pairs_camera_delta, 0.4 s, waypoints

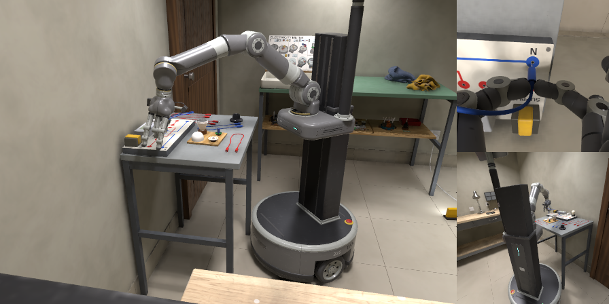R -286 -68 1470, -15 90 42, -19 39 -90, 3, tips 0 -15 159, 30 94 176, 0 11 161, -30 94 176. Base. Camera 1396, -1 -92 -39

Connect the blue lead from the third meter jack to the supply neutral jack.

position x=+1 y=+3 z=+0 rotation rx=+0.3 ry=-0.5 rz=+2.3 grip=-3 thumb thumb_x=+0 thumb_y=+11 thumb_z=-7 index index_x=+0 index_y=+0 index_z=+0 middle middle_x=+0 middle_y=-17 middle_z=-11 ring ring_x=+0 ring_y=-1 ring_z=+0 | base forward=+0 left=+0 turn_left=+0.0
